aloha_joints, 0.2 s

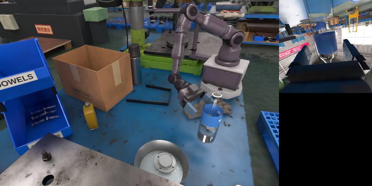R joints 43 58 28 105 65 55 -152, 425 26 144, 32 89 -31, -94 34 0, 94. Camera 976 161 591, -62 -53 -57, -62 78 -6
[0.752, 1.016, 0.482, 1.839, 1.142, 0.959, -2.653, 1.00]

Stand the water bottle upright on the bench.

[0.804, 0.946, 0.464, 1.857, 1.096, 1.026, -2.606, 1.00]
